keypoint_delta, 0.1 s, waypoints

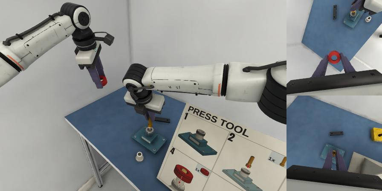R 31 391 431, 19 90 39, 90 0 -43, 13. L -184 265 528, 3 95 32, -1 32 -95, 49. Base. Camera 1392, 0 54 84, 100 0 0

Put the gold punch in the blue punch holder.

R501514500510500494486500506 L500500500500497508499503489 B500500500
